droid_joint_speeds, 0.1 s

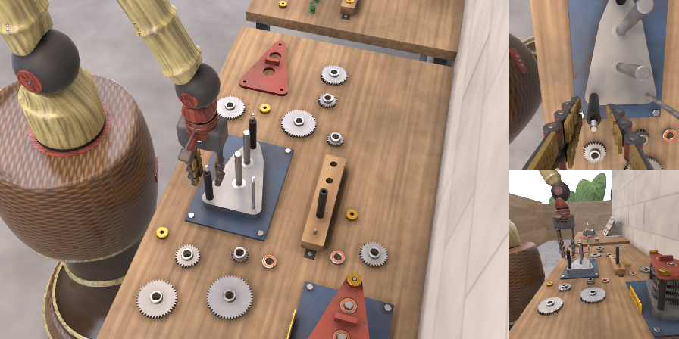R joints 23 -11 40 124 0 26 -94, 333 -128 959, 0 0 -100, 94 -34 0, 36. Torso joints 263. Camera 385 -898 2018, 4 59 -80, 100 -6 0

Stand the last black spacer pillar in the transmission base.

[0.00, -0.27, -0.29, 0.09, 0.00, 0.48, 0.01, 0.73, 0.000]
